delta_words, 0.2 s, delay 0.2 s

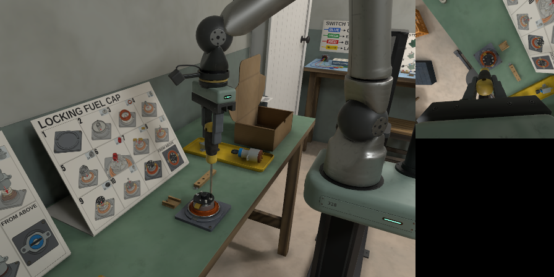R 12 301 697, -1 100 -1, -53 0 85, 31. Base. Camera 1327, 0 40 91, 100 -1 0

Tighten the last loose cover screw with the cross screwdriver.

R left 1 up 2 ccw 47 close 31 B500500500
